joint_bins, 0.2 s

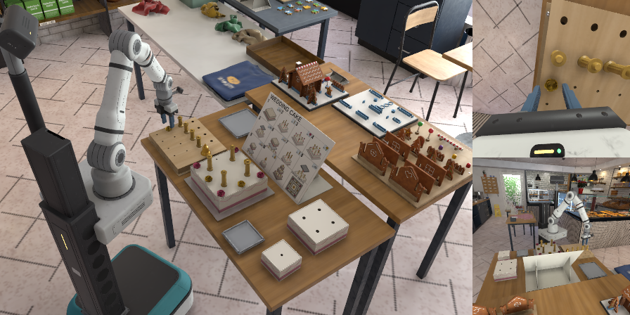R joints -14 31 116 -1 32 22, 519 114 72, 1 0 -100, -14 -99 0, 44. Torso joints 495. Base. Camera -712 -1073 1330, 63 41 -66, 55 -84 1

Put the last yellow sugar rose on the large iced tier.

128 133 129 128 123 128 102 128 128 128 128
